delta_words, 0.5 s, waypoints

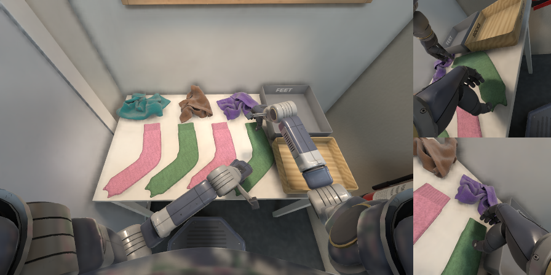R 230 644 483, 0 100 -1, -11 1 99, 55, tips 15 12 124, 21 82 125, 4 82 125, -12 83 122, -27 85 109. L 134 663 211, 0 100 -1, -71 0 -70, 55, tips 15 -12 124, 21 -82 125, 4 -82 125, -12 -83 122, -27 -85 109. Base. Head 0 58. Camera 1510, 0 85 53, 100 0 0

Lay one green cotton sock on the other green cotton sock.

R down 23 away 1 tipaway 0 open 1t500500500i500501500r500500500 L down 3t500500500i500499500m500500500r500500500l500500500 B500500500
